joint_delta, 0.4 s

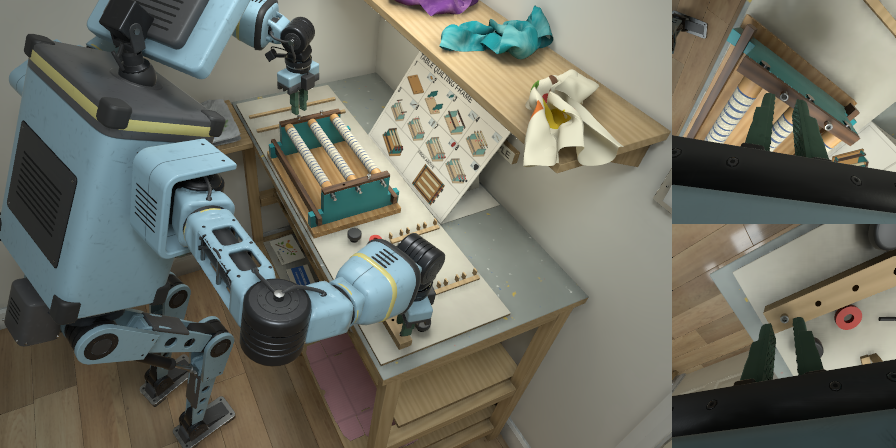R joints 102 109 -85 108 -88 77 -149, 296 -608 69, 0 0 -100, 52 86 0, 20. L joints 139 8 -108 75 -67 81 156, 556 16 172, 0 0 -100, 100 6 0, 20. Torso joints 368. Base. Camera -256 -940 992, 50 49 -71, 72 -69 3

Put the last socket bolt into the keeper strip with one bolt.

R493495489498496483503500 L493502496505494492505500 B500500500
